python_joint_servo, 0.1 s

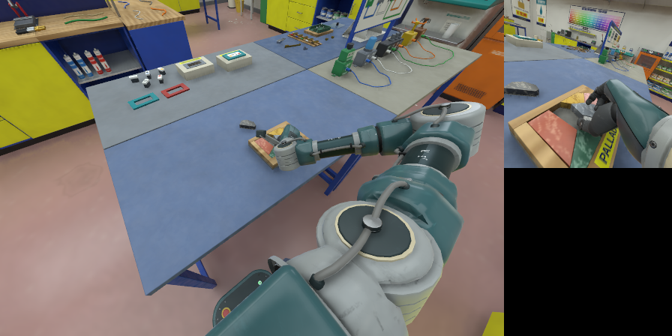R joints 64 87 -99 124 1 -80 142, 458 -448 43, 52 -19 -83, 30 -87 38, 20, tips 17 23 124, 15 72 125, 7 43 74, -10 40 66, -21 40 59. Torso joints 693. Base. Camera 111 -49 546, 48 -35 -81, -59 -81 0
arm.servo_j([1.116, 1.511, -1.723, 2.171, 0.019, -1.405, 2.478])
arm.gripper.move(0.020)
arm.move_thumb(0.017, 0.023, 0.124)
arm.move_index(0.015, 0.072, 0.125)
arm.move_middle(0.007, 0.043, 0.074)
arm.move_ring(-0.010, 0.040, 0.066)
arm.move_little(-0.021, 0.040, 0.059)
torso.move(0.693)
base.move(0.000, 0.000, 0.000)

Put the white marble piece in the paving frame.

arm.servo_j([1.122, 1.504, -1.716, 2.175, 0.028, -1.416, 2.467])
arm.gripper.move(0.022)
arm.move_thumb(0.013, 0.020, 0.125)
arm.move_middle(0.006, 0.043, 0.074)
arm.move_ring(-0.010, 0.041, 0.065)
arm.move_little(-0.022, 0.040, 0.059)
